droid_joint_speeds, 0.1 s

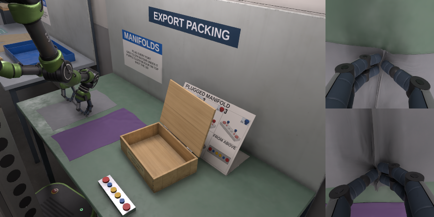R joints -23 12 56 24 -100 37, 398 -34 19, 0 0 -100, 96 -27 0, 0, tips 0 -11 145, 12 5 147, -12 6 147. L joints -5 -7 78 13 -33 160, 456 176 19, 0 0 -100, 96 -27 0, 0, tips 0 11 146, 12 -6 147, -12 -6 147. Torso joints 840. Base. Camera -427 -1126 871, 71 46 -54, 55 -84 1

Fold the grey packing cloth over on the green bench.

[0.00, -0.13, 0.42, 0.03, -0.27, 0.13, 1.00, 0.000, 0.000, 0.000, 0.000, 0.000, 0.000, 0.000, 0.000, 0.000, 0.00, -0.10, 0.35, -0.07, -0.25, 0.09, 1.00, 0.000, -0.075, -0.047, 0.000, 0.063, -0.035, 0.000, 0.065, -0.037, 0.001, 0.000, 0.000, 0.00]
